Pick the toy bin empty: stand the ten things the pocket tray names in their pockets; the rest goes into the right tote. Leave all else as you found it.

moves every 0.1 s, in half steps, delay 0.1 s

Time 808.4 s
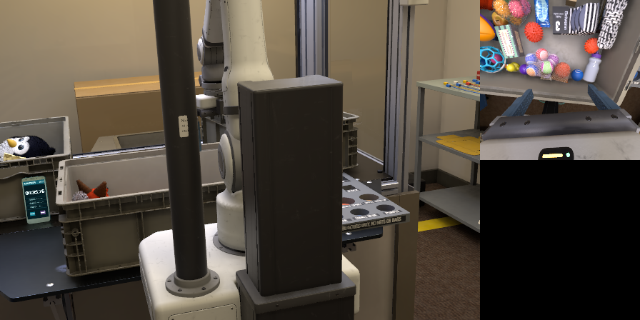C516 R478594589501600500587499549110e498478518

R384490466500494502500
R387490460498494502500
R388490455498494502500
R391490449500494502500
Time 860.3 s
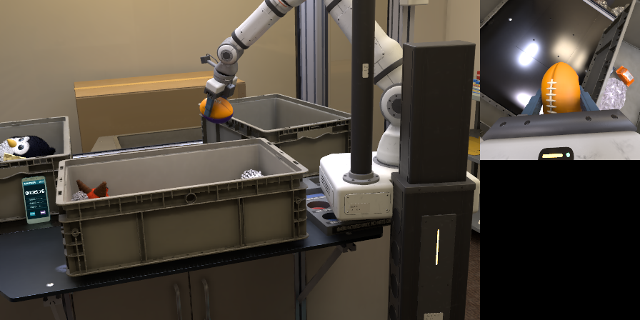C516 R470598717470588537558486580062e554496652

R563498606507518506500
R561496606508518507500
R561498606508518507500
R560498605508518507500
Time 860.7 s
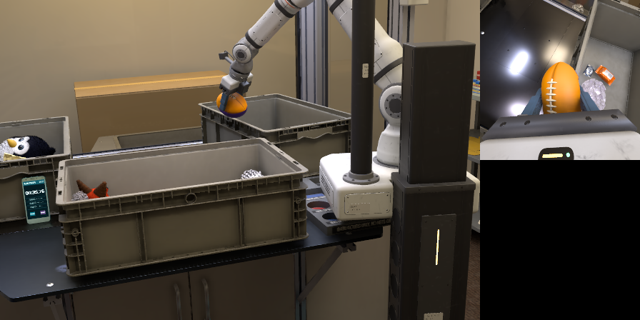C516 R483597739471585545568485571062e559497661

R561498606508518507500
R563498606508518507500
R561498606509518509500
R560496605509516509500
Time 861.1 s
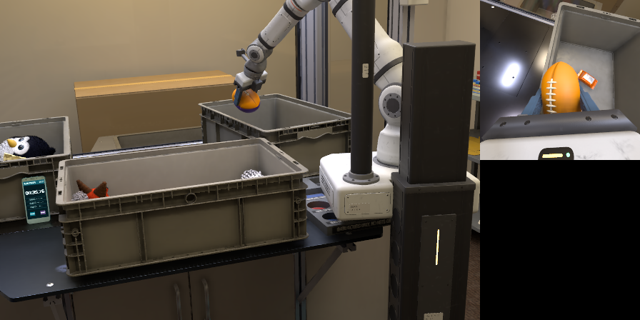C516 R495598760473581552578486561062e562500670

R562498604507516510500
R563498606507516510500
R561500606507516510500
R561500606508512507500
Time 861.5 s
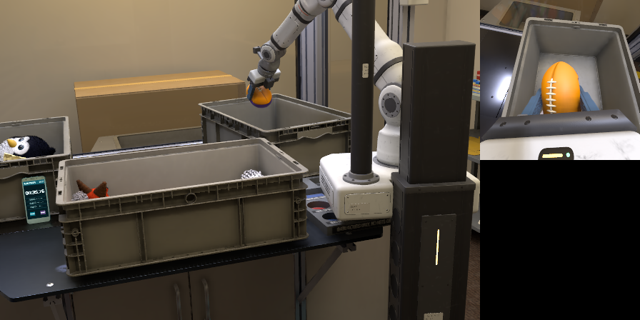C516 R507597782474576559585489551062e566505680

R560504605508510507500
R559510603505510506500
R556518600504508505500
R543538592503506503500
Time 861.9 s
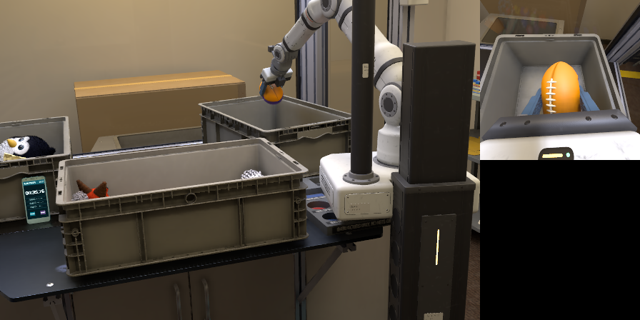C516 R519599804475573564590492544062e571514691

R530560581503504503500
R513582562
R499594547
R490600535
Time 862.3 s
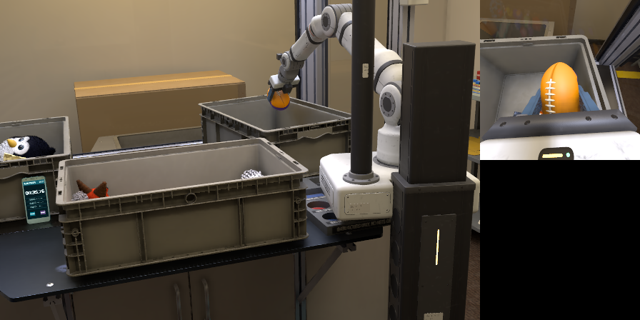C516 R526610821475571566591493541062e572529703

R486600533
R486600533
R485598531501500502500
R488584527
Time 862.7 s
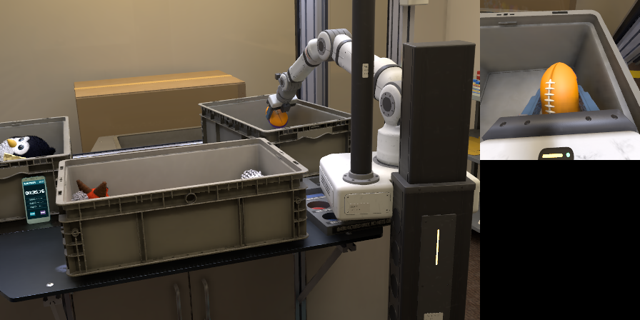C516 R524630828476571566591493541062e569549710

R492566521
R494548516
R494538511
R496522506
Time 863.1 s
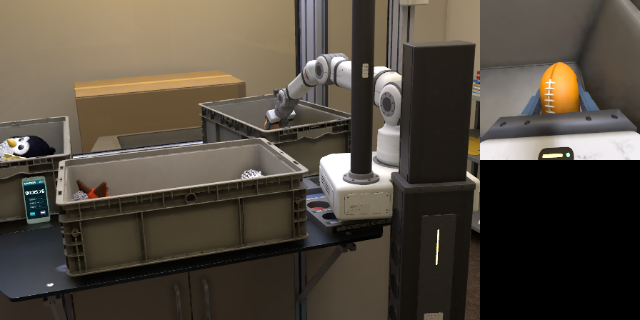C516 R522645833475571566591494541062e568568714

R498508501
hold
hold
R500502500500500500538
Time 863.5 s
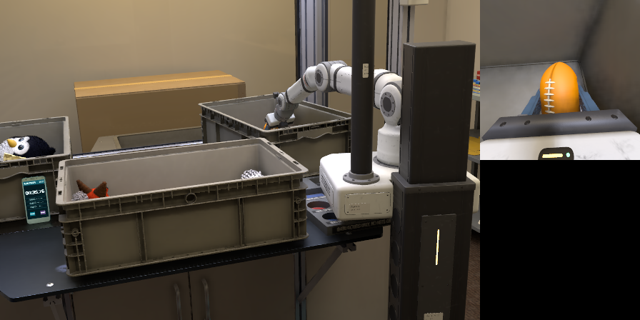C516 R521648833475571566591494541062e568572714

hold
R500502500
hold
hold
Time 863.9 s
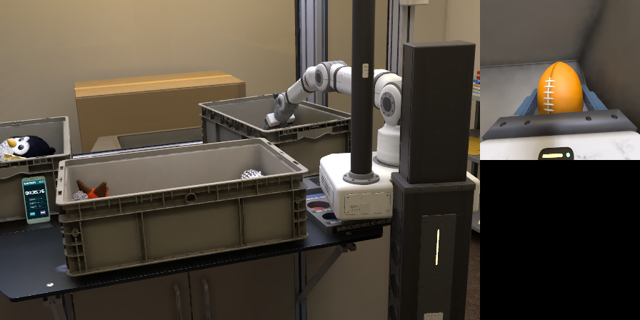C516 R521648833475571566591494541085e568572714

hold
R501494497
R504478489
R508456479
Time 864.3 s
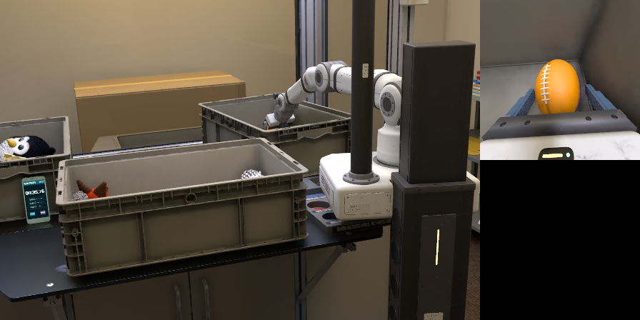C516 R521648833475571566591494541100e568572714

R510434469
R509426461499500498500
R505416456498498496500
R501408453
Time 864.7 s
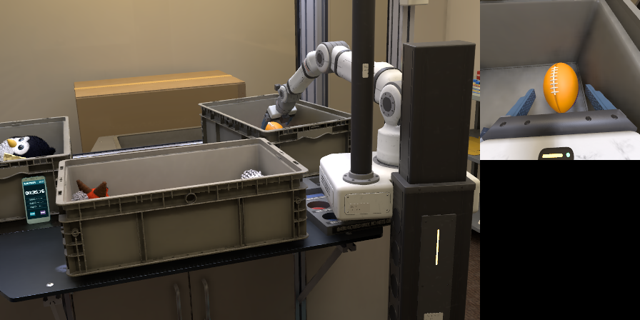C516 R523637828475571566591494541100e569553711

R496398451498496496500
R492396447498496495503
R485402437496492491500
R483414422495490489500
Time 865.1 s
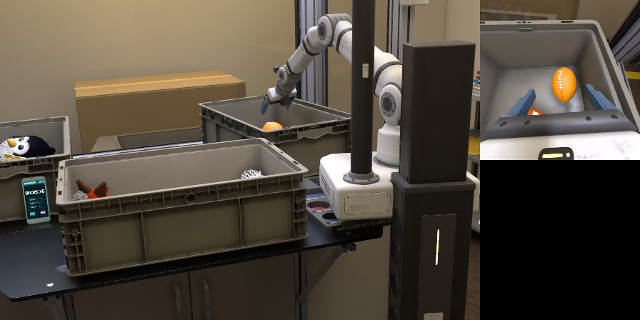C516 R523617818475572565590491543100e570532703

R480434406493486485500
R476456392494484481500
R473478385493480479500
R473494381492478477500
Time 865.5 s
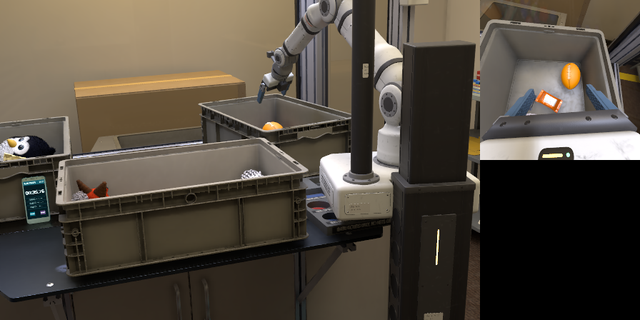C516 R519603800477576561584484551103e569514691

R475502380490478478500
R472504379490478478500
R472504379491476480500
R472502379489476481500
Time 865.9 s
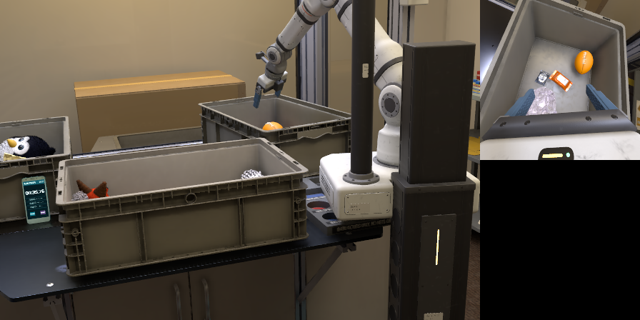C516 R514602776480582553573476564103e568503678

R472502379489476481500
R472502379489474481500
R472504379490474483500
R474502378490474483500
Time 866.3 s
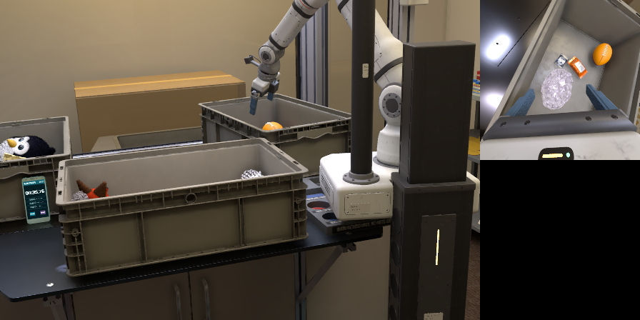C516 R508602751483588545557471577103e567496666

R474504378488474483500
R472502379488474483500
R472502379488474483500
R472502379489472485500
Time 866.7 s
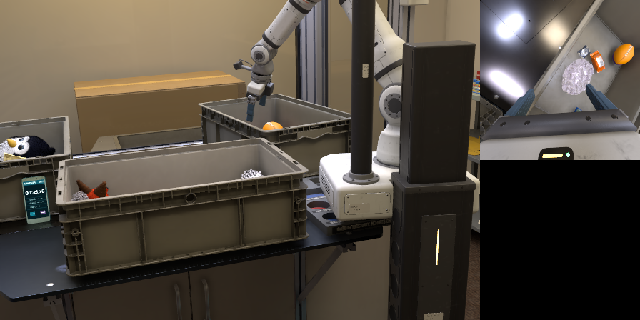C516 R503603726486592536539471588103e566491656

R472502379487472486500
R472502379487472486500
R472502379488472488500
R472502379488472488500
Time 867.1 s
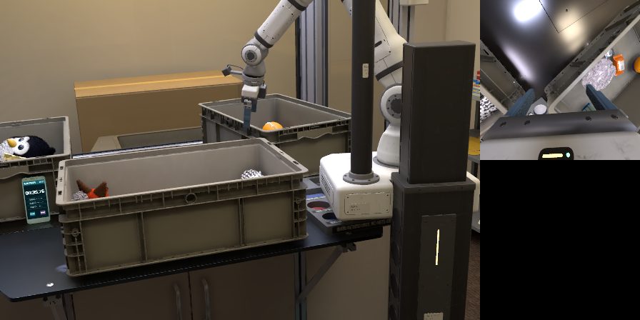C516 R498603702490596527518475595103e565488646

R472500379486472489500
R472500379486472489500
R472502379487472490500
R471502377485472491500
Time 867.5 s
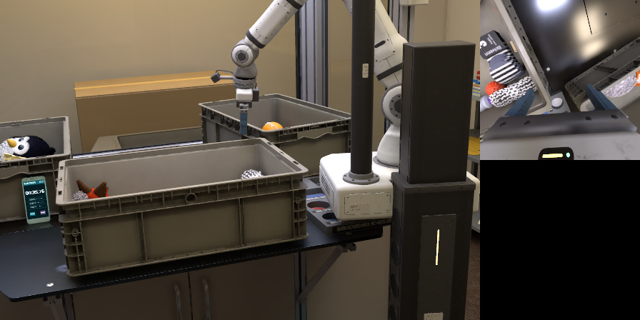C516 R493603677493598518497482598103e564486638

R471500377485472491500
R470502380485472491500
R473518385486472493500
R476540397486472493500
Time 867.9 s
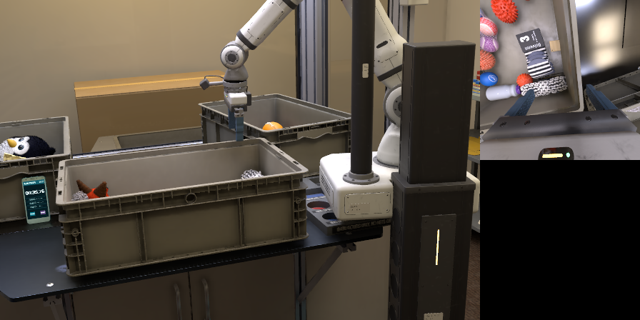C516 R488603653497600508477491597103e561487631

R482570431488478497500
R490588467490486498500
R497584499
R500562511
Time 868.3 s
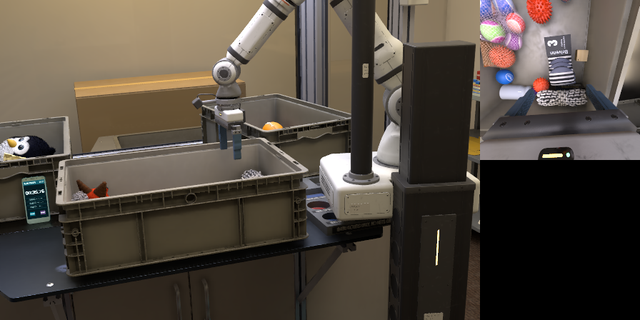C516 R485616638500600500463500593103e551492628

R501534508
hold
R500502500
hold
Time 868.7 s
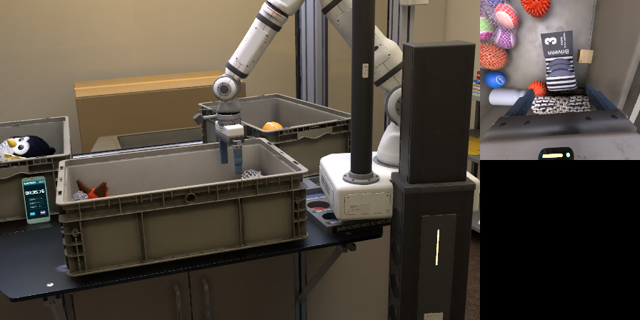C516 R485624639500600499462501593103e546495630

hold
R498526501
R499552503
R497572503502500499500
R497572503
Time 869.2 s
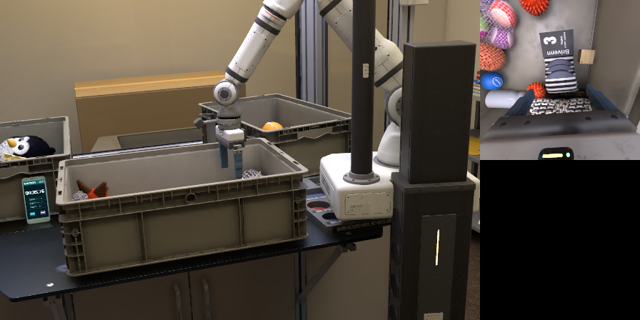C516 R485629639500600499462501593103e543498631

R498568501
R500560500
R500552500
R500542500
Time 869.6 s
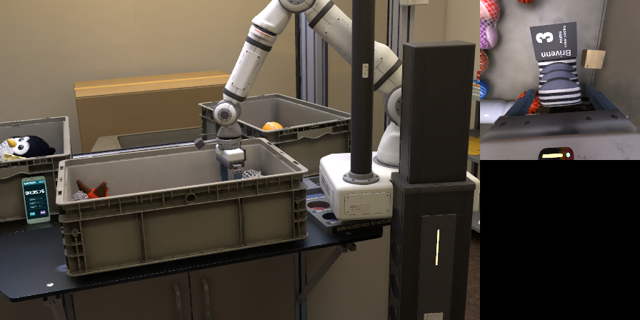C516 R484643640500600500462500593103e534506632

R500526500
hold
hold
R500498500500498500460
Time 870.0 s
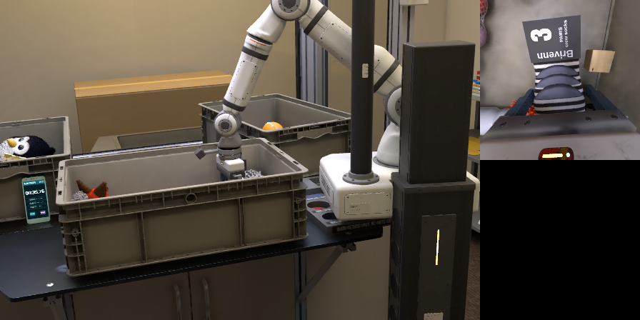C516 R484649640500600500462500593103e530509633

R500500500500498500460
R500500500500500500460
R500500500500500500460
R500500500500500500460
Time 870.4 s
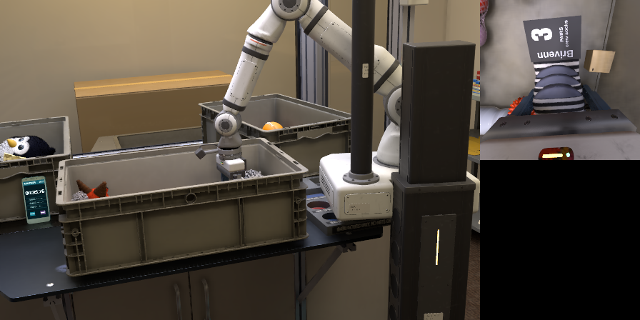C516 R484649640500600500462500592085e530509633

R500500500500500500490
R500500500500500500490
R500500500500500500490
R500500500500500500490
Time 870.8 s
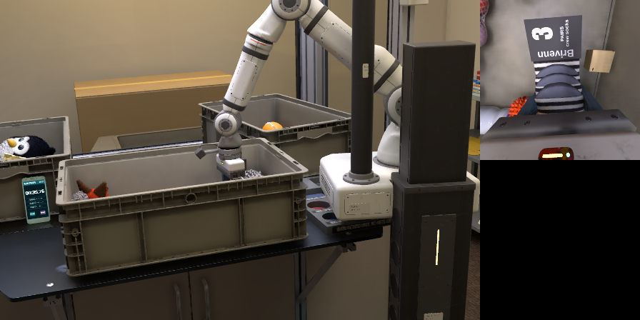C516 R484649640500600500462500592072e531509632

R500500500500500500490
R501502502500500500490
R501502502500500500490
R500500500501500502490
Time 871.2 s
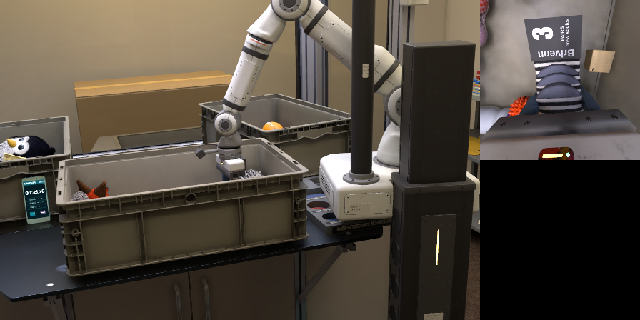C516 R484649640500600500462500592066e531509633

R500500500501500502490
R500502500500500500490
R500502500500500500490
R500502500500500500490
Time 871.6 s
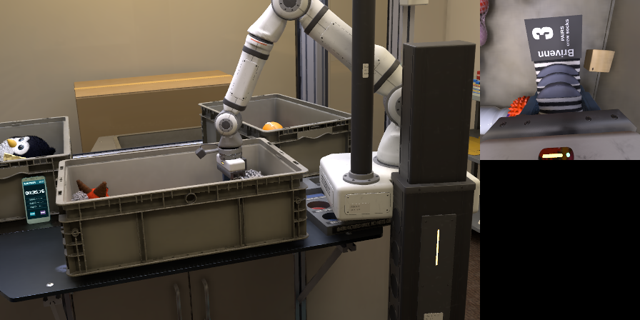C516 R485649640500600500462500592066e531509633

R500500500500500500490
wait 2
R497478499
R493454499
R491434500
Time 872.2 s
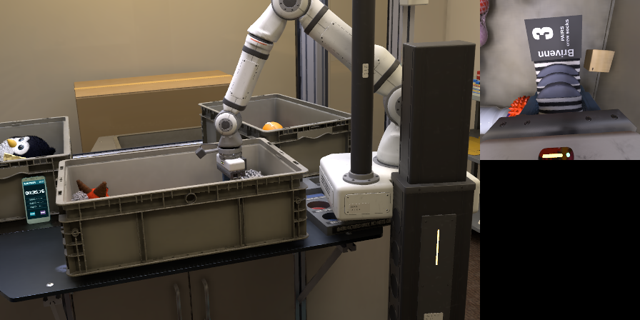C516 R484648640500600500462500592066e531509632

R495424502
R499410507500502500500
R505398511500504500500
R509388516500504500500
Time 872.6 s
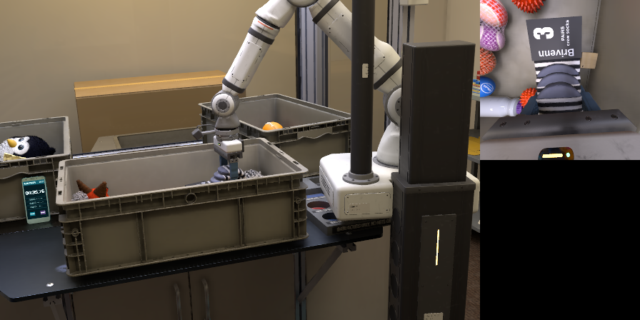C516 R483633640500600500462500593066e540500631

R513386520500504500500
R518386529500506500500
R523390538500510500500
R533402553500518500500
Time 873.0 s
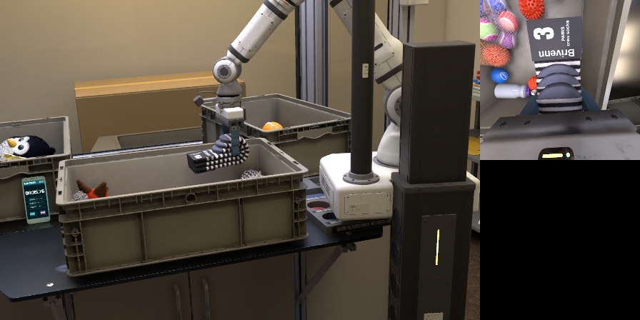C516 R486610644499600500465499594066e555490630

R543418566499526498500
R551444580499532498500
R555466589502536499500
R558486595502538499500
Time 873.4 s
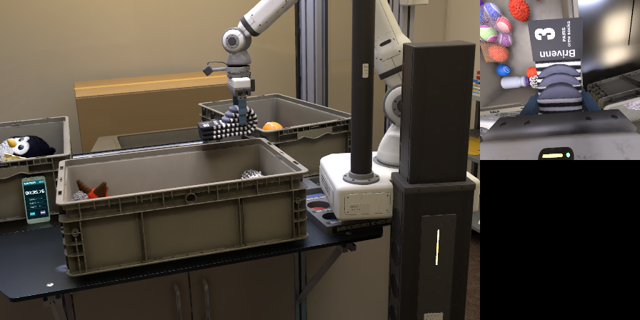C516 R494593657500600500481500598066e569484632

R557494593500540500500
R557500593500540500500
R559500592502540499500
R559500592502540499500
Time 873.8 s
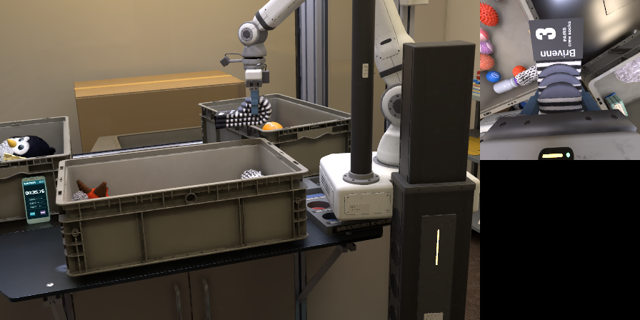C516 R505591677499600500509500600066e574482637

R558498590502538499500
R557500593500538500500
R557500593500540500500
R557500593502540499500
